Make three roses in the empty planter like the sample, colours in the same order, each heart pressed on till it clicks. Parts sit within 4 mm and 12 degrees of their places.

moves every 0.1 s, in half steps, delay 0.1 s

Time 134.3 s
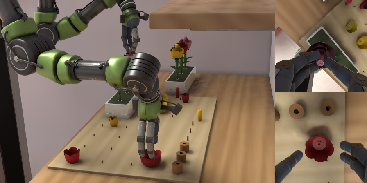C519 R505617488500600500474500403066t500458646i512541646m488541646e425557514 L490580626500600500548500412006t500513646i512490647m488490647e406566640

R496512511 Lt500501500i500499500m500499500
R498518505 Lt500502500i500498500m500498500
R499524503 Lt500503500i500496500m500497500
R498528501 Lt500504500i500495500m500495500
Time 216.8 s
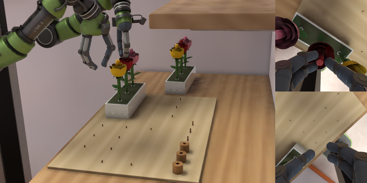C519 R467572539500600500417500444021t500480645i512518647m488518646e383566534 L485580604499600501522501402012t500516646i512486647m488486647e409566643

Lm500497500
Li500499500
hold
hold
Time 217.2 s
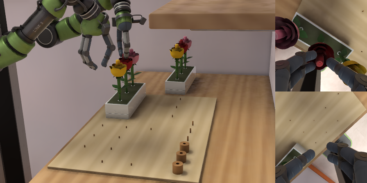C519 R467572539500600500417500444021t500480645i512518647m488518646e383566534 L485580604499600501522501402018t500518646i512484647m488483647e409566643

hold
hold
L497494499
L497490499499500498500
L497490499
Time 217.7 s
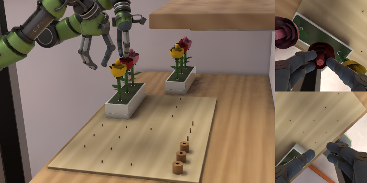C519 R467572539500600500417500444021t500480645i512518647m488518646e383566534 L485580604499600501522501402018t500518646i512483647m488483647e409566643

hold
hold
hold
Lt500491500i500509500m500509500
hold
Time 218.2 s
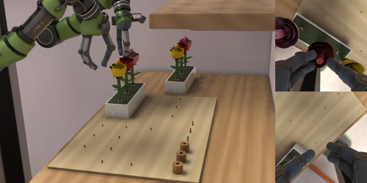C519 R467572539500600500417500444021t500480645i512518647m488518646e383566534 L485579604500600500522500402017t500518646i512484647m488483647e409566642

hold
hold
Lt500496499i500505498m500502499
Lt500494498i500506497m500503498
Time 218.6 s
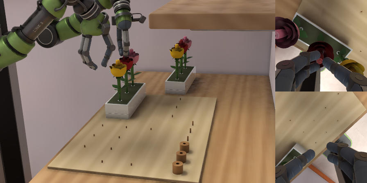C519 R467572539500600500417500444021t500480645i512518647m488518646e383566534 L485579604500600500522500402003t500511646i512490647m488491647e409566642

Lt500493498i500508497m500504498
Lt500493498i500509496m500505498
Lt500493497i500509496
Li500510496
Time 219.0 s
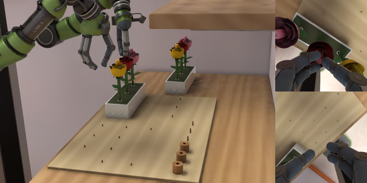C519 R467572539500600500417500444021t500480645i512518647m488518646e383566534 L485579604500600500522500402001t500509646i512491647m488492646e409566642

hold
hold
hold
L497502499
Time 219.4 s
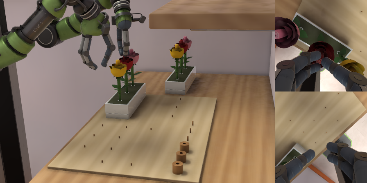C519 R467572539500600500417500444021t500480645i512518647m488518646e383566534 L485579604500600500522500402000t500509646i512491647m488493646e409566642

L499506498
L497512499
L498516501t500501500i500501500m500499501
L496520502i500502499m500498501
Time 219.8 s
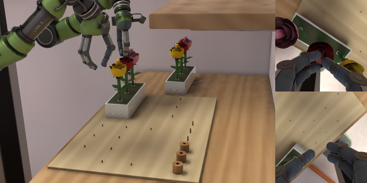C519 R467572539500600500417500444021t500480645i512518647m488518646e383566534 L485579604500600500522500402000t500509646i512491647m488493646e409566643

L497524504t500499500m500497502
Lt500498500i500503500
Lt500496500m500496503
L498512501t500495500
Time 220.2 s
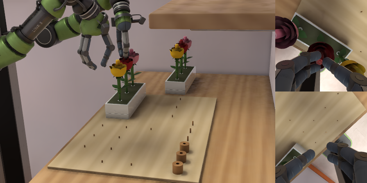C519 R467572539501600500417500444021t500480645i512518647m488518646e382566534 L485580604501600500522500402002t500511646i512492646m488492646e409566643

L500504500
L501502497
L502500495
L500500496t500500499i500502499m500501499
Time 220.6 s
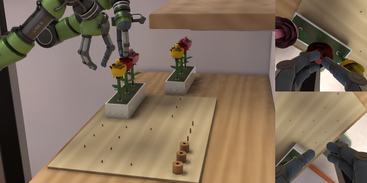C519 R467572539500600500417500444021t500480645i512518647m488518646e382566534 L485579604500600500522500402001t500509647i512490647m488491648e409566643

Lt500500497i500504498m500503497
Lt500500496i500505497m500503496
Lt500498496i500506497m500503496
Lt500496497m500502498
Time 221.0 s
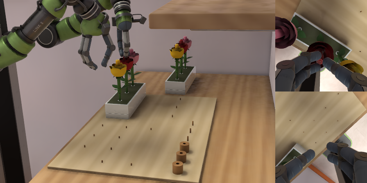C519 R467572539500600500417500444021t500480645i512518647m488518646e383566534 L485579603500600501522501402002t500512644i512493646m488493645e410566643

Lt500493499m500501500
hold
hold
Lt500499501i500500501m500500502
Lt500506500i500490500m500490500
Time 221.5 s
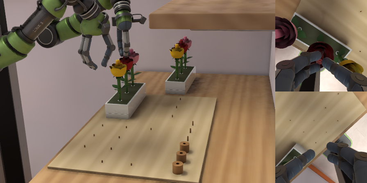C519 R467572539500600500417500444021t500480645i512518647m488518646e383566534 L485579603500600500522500402001t500510645i512491646m488491646e410566642

Lt500509499i500487498m500488498
Lt500509499m500488498
Lt500501500i500489498m500489497
Lt500497501i500498500m500497500
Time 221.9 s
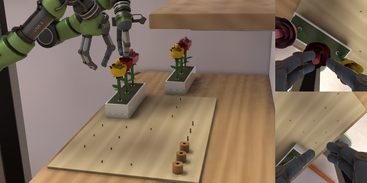C519 R467572539500600500417500444021t500480645i512518647m488518646e383566534 L485579603500600500522500402021t500518644i512480645m488480644e410566642

Lt500497501i500504502m500504502
Li500508502m500507503
Lm500507502
hold
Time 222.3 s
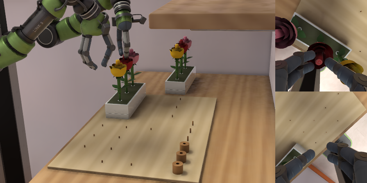C519 R467572539500600500417500444021t500480645i512518647m488518646e383566534 L485579603500600500522500402016t500515645i512482646m488482646e410566642

Lt500501500
hold
hold
L496504504
L495508507
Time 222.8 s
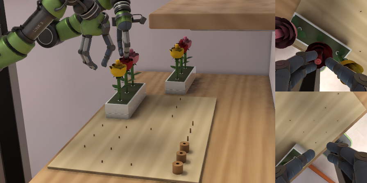C519 R467572539500600500417500444021t500480645i512518647m488518646e383566534 L485579603500600500522500402014t500516645i512485646m488485646e410566642

L495508507
hold
L498500501499500498500
hold
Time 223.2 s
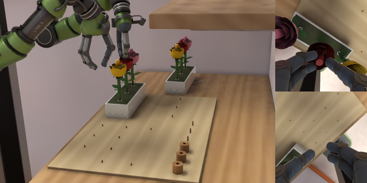C519 R467572539500600500417500444021t500480645i512518647m488518646e383566534 L485581604500600500522500402014t500516645i512485646m488485646e408566643

hold
hold
Lt500495500i500504500m500504500
hold
Lt500495500i500504500m500504500
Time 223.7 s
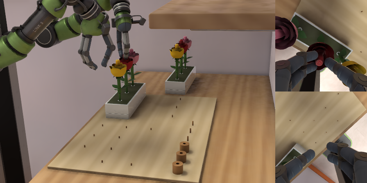C519 R467572539500600500417500444021t500480645i512518647m488518646e383566534 L485581604501600500522500402009t500513645i512487646m488488646e408566643

Lt500501500i500499500m500504500
Lt500498499i500501500m500501500
Lt500495498i500503499m500502499
Lt500495498i500503499m500501499
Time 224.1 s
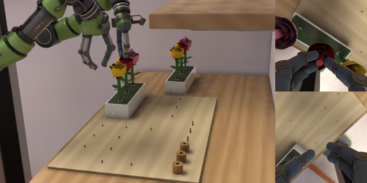C519 R467572539500600500417500444021t500480645i512518647m488518646e383566534 L485580604501600500522500402008t500513646i512487647m488489647e408566643

L498496501t500496499m500502499
L498494501t500497499
L497490499
L497490499
